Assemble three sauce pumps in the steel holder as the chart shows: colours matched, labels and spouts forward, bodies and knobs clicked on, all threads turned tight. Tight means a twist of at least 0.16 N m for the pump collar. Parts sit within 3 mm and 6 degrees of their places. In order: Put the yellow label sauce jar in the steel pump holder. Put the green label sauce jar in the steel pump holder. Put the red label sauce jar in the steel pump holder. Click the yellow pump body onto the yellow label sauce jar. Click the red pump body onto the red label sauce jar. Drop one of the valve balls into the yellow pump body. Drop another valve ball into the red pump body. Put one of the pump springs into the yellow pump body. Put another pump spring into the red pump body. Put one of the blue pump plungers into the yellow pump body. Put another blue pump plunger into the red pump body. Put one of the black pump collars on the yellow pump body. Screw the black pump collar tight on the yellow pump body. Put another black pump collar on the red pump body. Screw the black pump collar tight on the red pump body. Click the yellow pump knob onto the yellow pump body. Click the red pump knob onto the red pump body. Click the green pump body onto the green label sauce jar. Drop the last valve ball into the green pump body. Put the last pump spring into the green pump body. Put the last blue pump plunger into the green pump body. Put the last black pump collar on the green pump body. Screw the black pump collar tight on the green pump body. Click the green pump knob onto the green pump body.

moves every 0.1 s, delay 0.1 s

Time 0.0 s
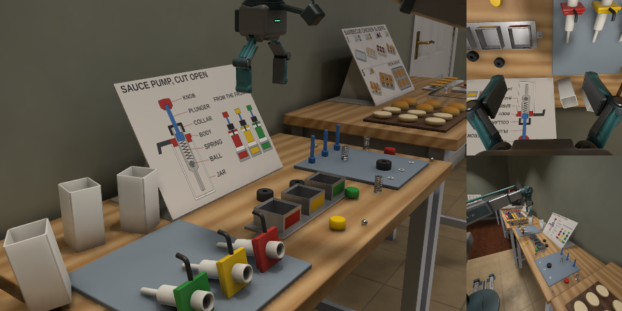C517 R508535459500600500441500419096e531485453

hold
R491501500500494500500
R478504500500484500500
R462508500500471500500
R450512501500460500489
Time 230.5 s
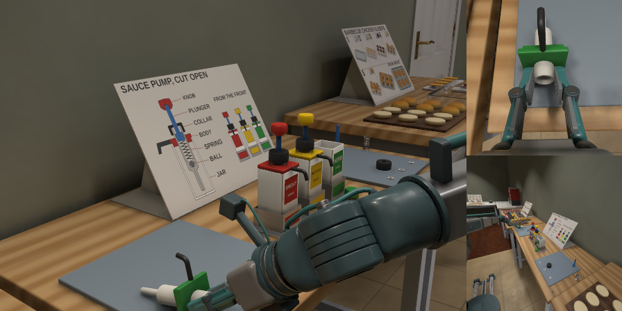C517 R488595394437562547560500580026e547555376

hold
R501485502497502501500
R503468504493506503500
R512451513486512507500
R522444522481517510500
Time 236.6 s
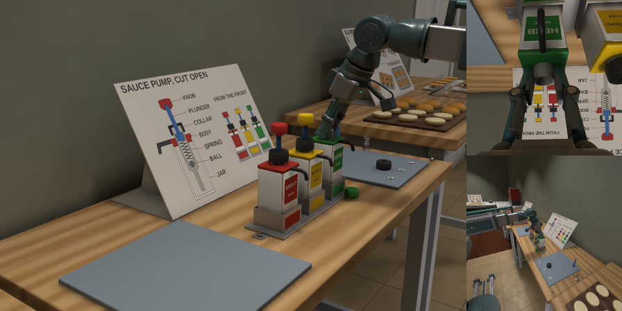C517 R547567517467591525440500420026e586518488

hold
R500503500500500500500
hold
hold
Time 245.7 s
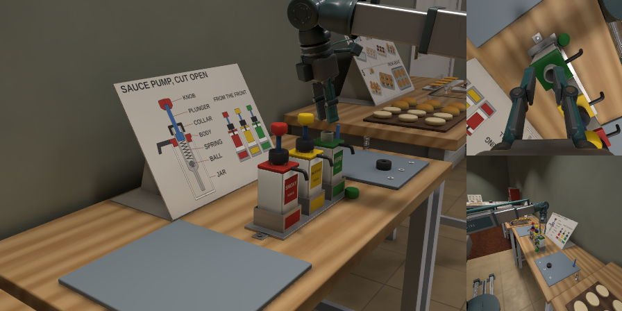C517 R549558524522597509542500409023e559506508

R536507569497495504500
R537513569497495505500
R537517568498495505500
R537519568498494505500
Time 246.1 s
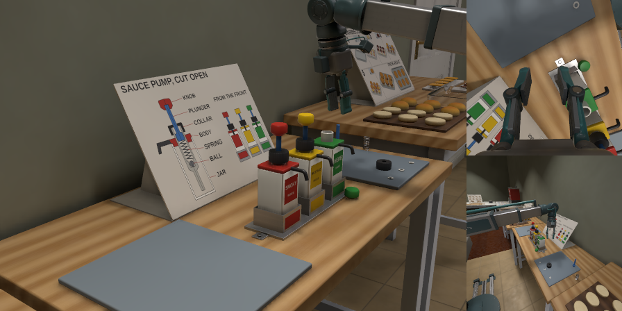C517 R561561549516599506547498412035e572509531

R537521567498494505500
R537523566498494505500
R536525565498494505500
R536527565498494505500
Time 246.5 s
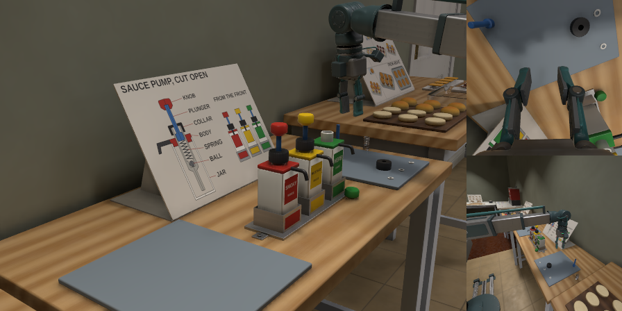C517 R573568570510599504553498415035e583513549

R536529564498495504500
R536532562498495504500
R534535559498495504500
R527536547499496504500
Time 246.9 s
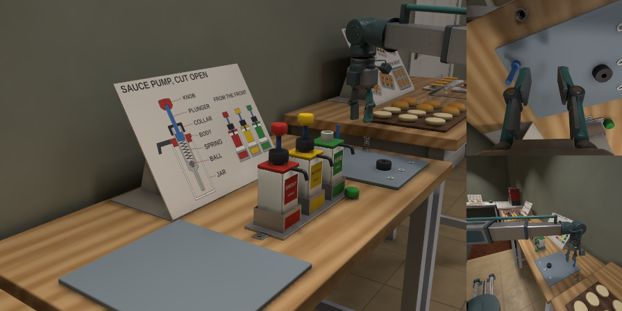C517 R587580596503600501559499420035e599525577

R518534533
R510522517500499501500
hold
R501502501
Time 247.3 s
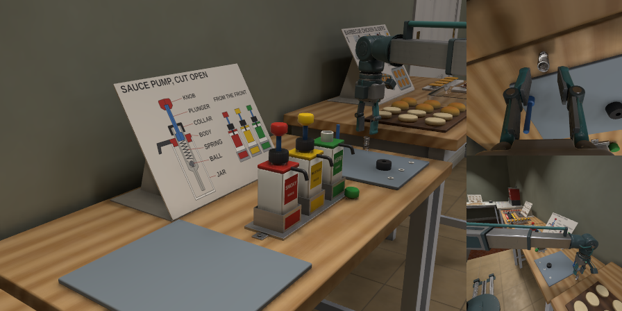C517 R593590608500600500562500421035e604533586

hold
hold
R499507500
R499513499
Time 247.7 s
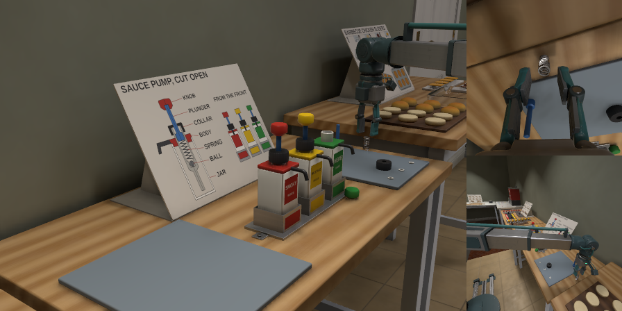C517 R593591608500600500562500421035e604533585

R499515499501499500500
R500511500
R501506500
hold
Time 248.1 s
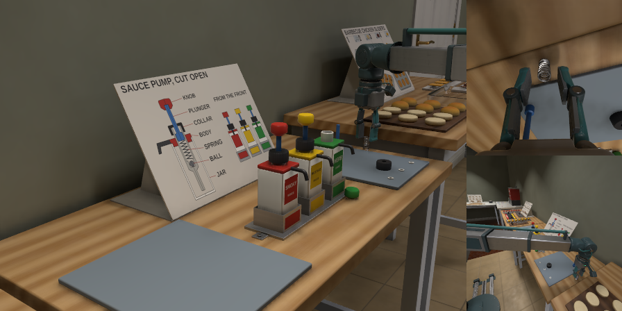C517 R593595607500600501562500422035e604537585

hold
R500500500500500500464
hold
hold
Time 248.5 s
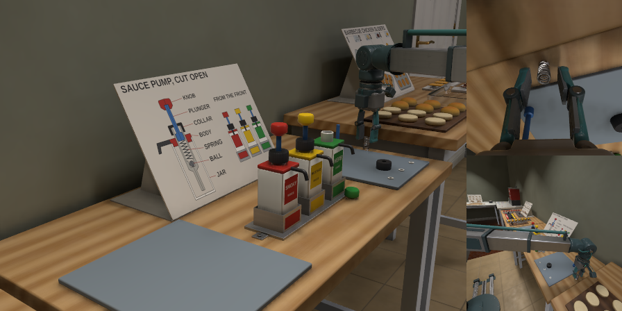C517 R593595608500600501562500422035e604537585

hold
hold
hold
hold
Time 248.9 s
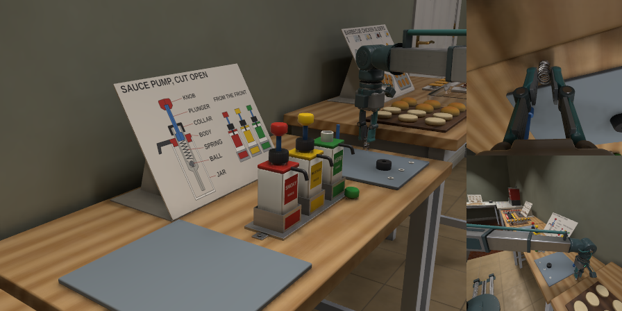C517 R593595608500600501562500422017e604537585

hold
R498484496499500501500
R494467489
R486454474499501502500
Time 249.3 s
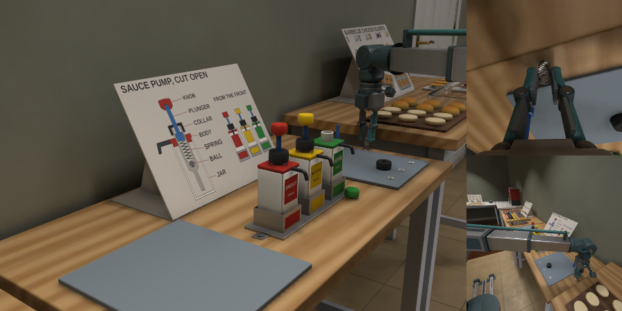C517 R593593607500600500562500422017e603533584

R478453458498501503500
R472456446497500503500
R469460440497500503500
R468465437497500504500
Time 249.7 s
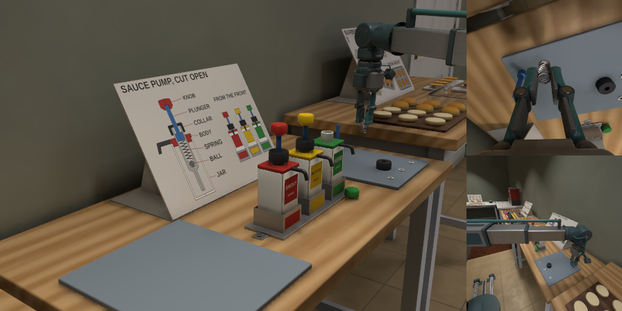C517 R585576592497600498562501422017e598519569

R467468435497500504500
R466470434496500504500
R466472434496500504500
R466474434496500504500
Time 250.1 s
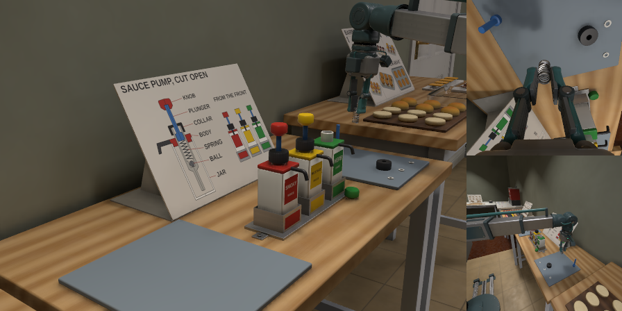C517 R573564568492600495562501421017e591510548

R466477433496500504500
R465479432497500504500
R465481431497500504500
R465485431497500504500
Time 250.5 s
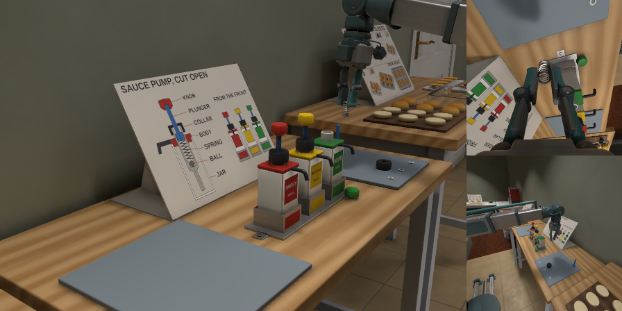C517 R561556544488599491562501421017e584503528

R466490434497500504500
R472501446497500503500
R479509461
R489510479
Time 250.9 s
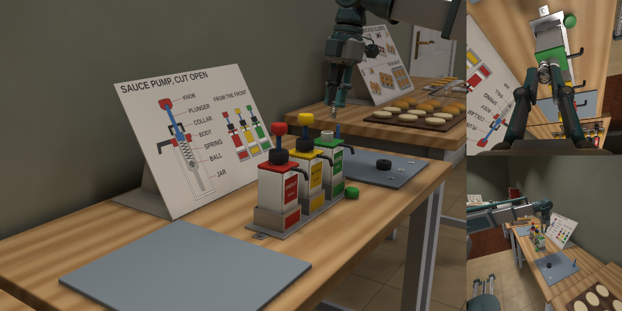C517 R550553522484598488562501421017e577503511

R496506492499500501500
hold
hold
hold
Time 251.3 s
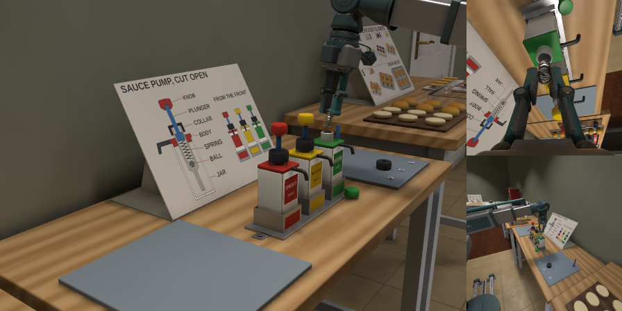C517 R548556518483598487562500421017e577504510

R499504500
R500508500500499500500
R501509500
R502507501
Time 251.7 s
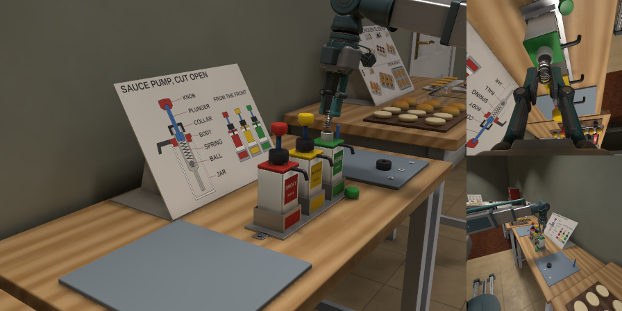C517 R548557518483598487562500422017e577506510

R501505500502500497500
R499505499505500494500
R496506497508500490500
R495507496510500487500
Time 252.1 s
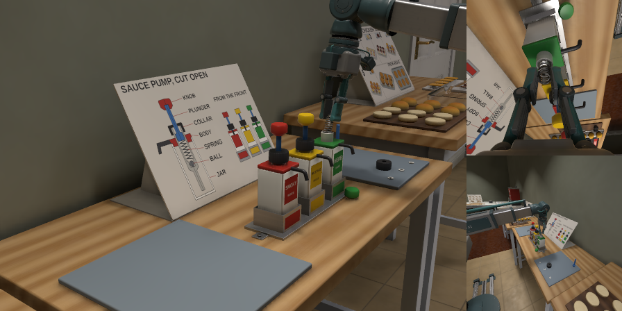C517 R548559518487599490562500422017e574507507

R495509497508500489500
R497512498506500493500
R499511499
R500508500502500498500
